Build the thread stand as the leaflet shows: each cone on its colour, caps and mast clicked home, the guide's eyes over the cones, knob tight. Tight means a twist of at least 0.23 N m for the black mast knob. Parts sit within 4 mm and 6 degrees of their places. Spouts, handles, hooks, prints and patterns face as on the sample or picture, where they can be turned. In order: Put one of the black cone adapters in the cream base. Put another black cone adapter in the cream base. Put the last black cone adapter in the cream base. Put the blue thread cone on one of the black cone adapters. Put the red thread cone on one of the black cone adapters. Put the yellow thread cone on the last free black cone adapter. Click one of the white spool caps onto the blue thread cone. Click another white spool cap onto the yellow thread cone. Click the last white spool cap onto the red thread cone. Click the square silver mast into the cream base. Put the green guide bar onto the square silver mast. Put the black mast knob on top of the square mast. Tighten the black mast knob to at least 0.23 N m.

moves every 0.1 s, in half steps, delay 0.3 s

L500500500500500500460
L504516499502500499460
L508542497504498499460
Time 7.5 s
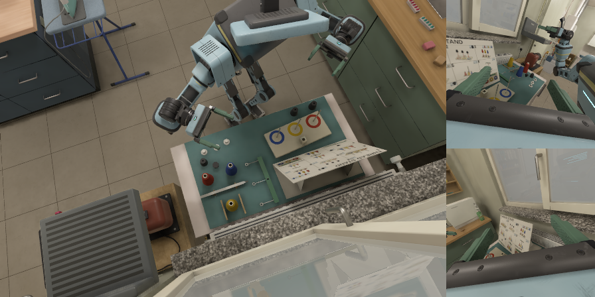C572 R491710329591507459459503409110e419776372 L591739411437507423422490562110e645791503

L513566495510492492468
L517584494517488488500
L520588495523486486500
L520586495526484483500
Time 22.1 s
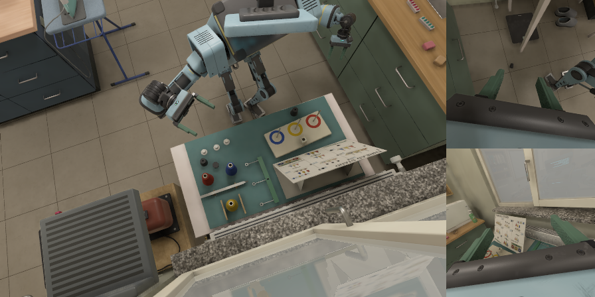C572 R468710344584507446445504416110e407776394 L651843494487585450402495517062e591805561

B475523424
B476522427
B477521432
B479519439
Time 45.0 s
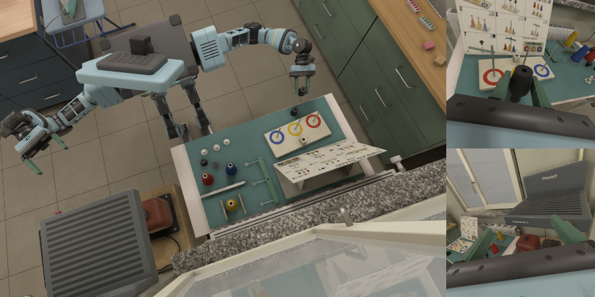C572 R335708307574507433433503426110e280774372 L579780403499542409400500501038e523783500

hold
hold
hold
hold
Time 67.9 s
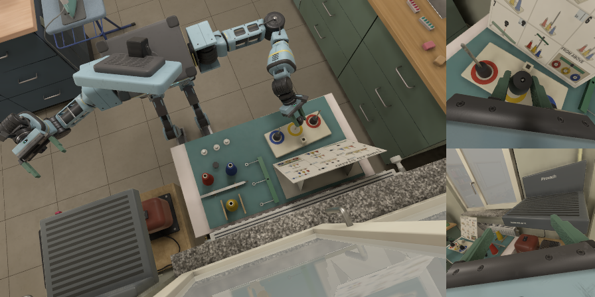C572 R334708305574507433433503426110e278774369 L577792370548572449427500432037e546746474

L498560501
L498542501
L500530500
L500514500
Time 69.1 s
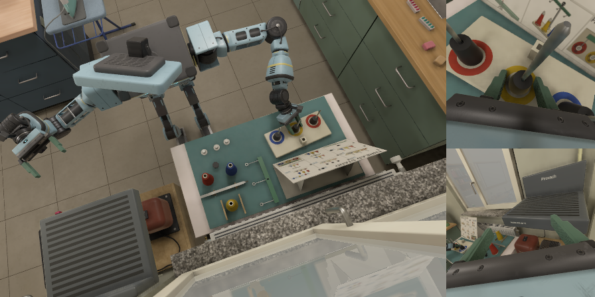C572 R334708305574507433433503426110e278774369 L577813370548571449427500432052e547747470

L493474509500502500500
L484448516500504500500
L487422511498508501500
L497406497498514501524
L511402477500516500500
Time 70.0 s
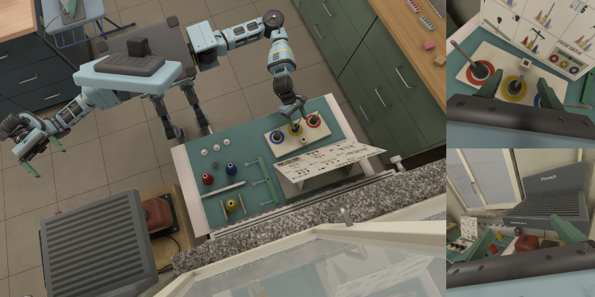C572 R334708305574507433433503426110e278774369 L576787367541571443419500442076e545745475

L407482448499522498500
L401496452499524498500
L399500453498524501500
L399500455498524501500
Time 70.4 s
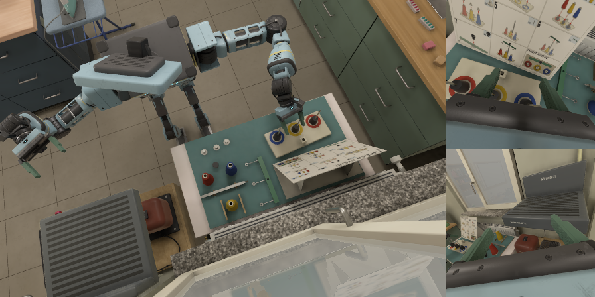C572 R334708305574507433433503426110e278774369 L564778356533570436411499454076e547744469

L399498455497524499500e508496451
L397500455497524499500e508494444
L397502455498524501500e504498439
L396504462498522501500e504498439
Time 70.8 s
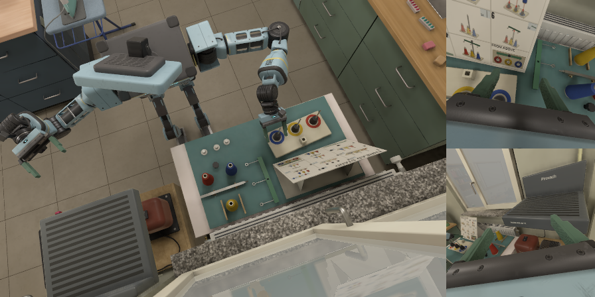C572 R334708305574507433433503426110e278774369 L542778346521569431404500471076e549745460

L395506467498522501500e499498437
L395512480497520499500
L396518492498518501500
L400530505500518500500
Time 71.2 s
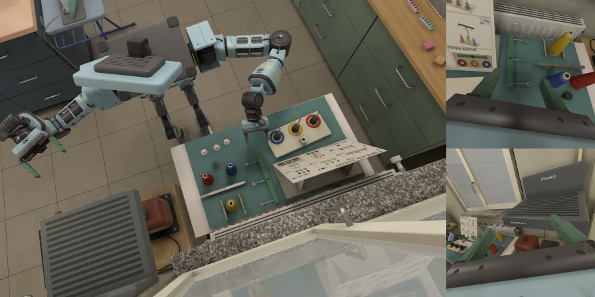C572 R334708305574507433433503426110e278774369 L517779336508568427401500490076e550744443

L411536512500516500500
L439540502498510501500e495514468
L468536486498506501500
L486522486
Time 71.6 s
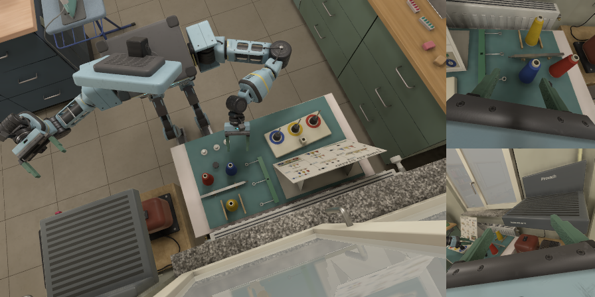C572 R334708305574507433433503426110e278774369 L496785336498567426400500502076e549747433

hold
hold
hold
hold
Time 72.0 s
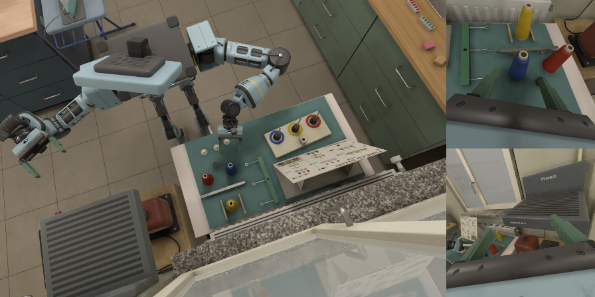C572 R334708305574507433433503426110e278774369 L491790334496567426400500505076e548749428

L500514483500500500494
L501530466
L499542454
L499546448
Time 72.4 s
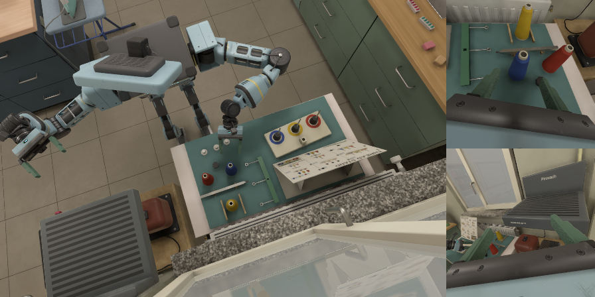C572 R334708305574507433433503426110e278774369 L491790332496567426400500505075e548750427

L496546446
L497544450e484516459
L499536460
L498524471
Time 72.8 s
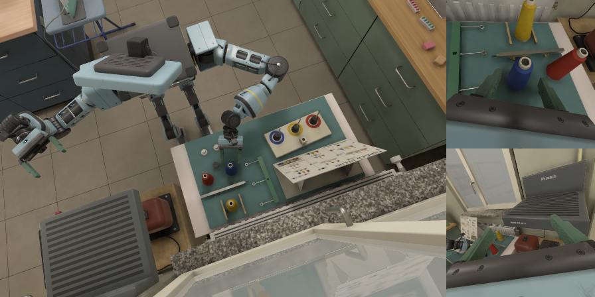C572 R334708305574507433433503426110e278774369 L491800321496567426400500505070e545755419

L499514485
hold
hold
L501498502500500500460
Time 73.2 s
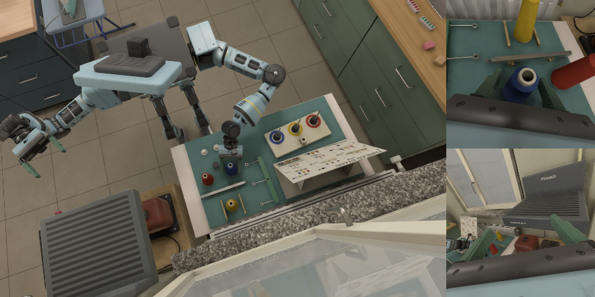C572 R334708305574507433433503426110e278774369 L490806315496567426400500505070e543757414

L500500500500500500460
L500500500500500500460
L500500500500500500460
L500500500500500500490
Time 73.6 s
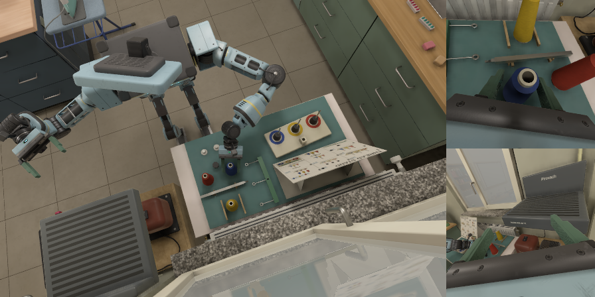C572 R334708305574507433433503426110e278774369 L491806315496567426400500505055e542757413

L500500500500500500490
L500500500500500500490
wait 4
L505474502500498500500
L512446509500496500500
L531428521500492500500
L552426535500490500500e522458550
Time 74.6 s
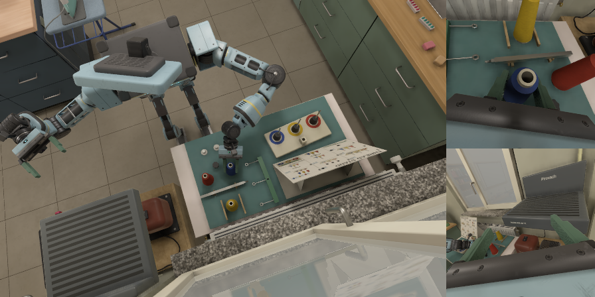C572 R334708305574507433433503426110e278774369 L491806315496567426400500505045e542757413

L568432544500486500500e522460562
L574440548500484500500e521470571
L577446551500482500500e518476576
L580450552500482500500
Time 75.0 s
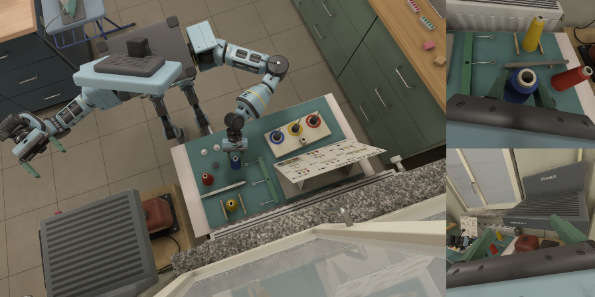C572 R334708305574507434433503426110e278774369 L499790321501567425400500498045e546750420

L580450552500482500500
L582450552502480499500
L582450552502480499500
L580450552500482500500
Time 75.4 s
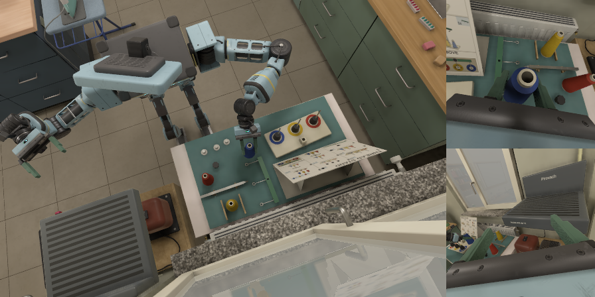C572 R334708305574507433433503426110e278774369 L516779332511567426401500485045e550745436

L581450554500482500500
L582452554500482500500
L580458552500486500500
L574468548500488500500
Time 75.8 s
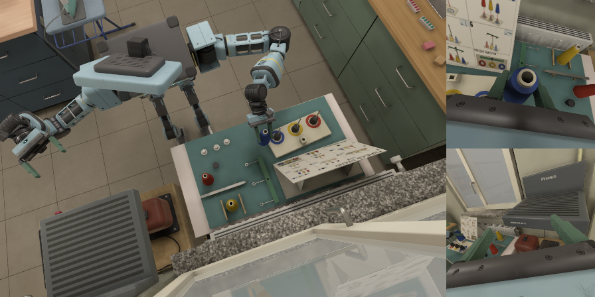C572 R334708305574507433433503426110e278774369 L533768344521567429404500471045e550743452

L555494536499492498500
L531516523499496498500
L514518510500498500500
hold
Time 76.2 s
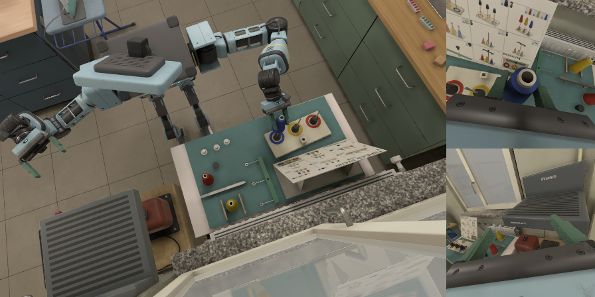C572 R334708305574507433433503426110e278774369 L551761356528567431408500461045e548743467

hold
hold
L500528500
L500558500
L500580500
